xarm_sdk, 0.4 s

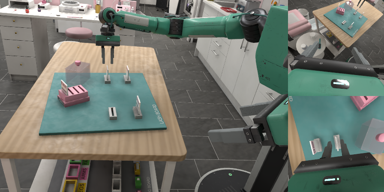R 606 -586 116, 11 36 -93, 96 -30 0, 28. L 656 199 313, 20 -78 -59, -96 -28 5, 110. Camera 1009 442 573, -45 -74 -50, -88 47 10
right.set_servo_cartesian([605.8, -585.9, 116.5, -179.9, -21.8, 72.8])
right.set_gripper_position(214)
left.set_servo_cartesian([656.2, 199.0, 313.4, 175.5, -53.5, -70.1])
left.set_gripper_position(850)

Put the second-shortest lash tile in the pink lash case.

right.set_servo_cartesian([603.5, -587.6, 107.8, -179.7, -21.8, 72.7])
left.set_servo_cartesian([656.7, 199.2, 313.0, 175.4, -53.5, -70.1])
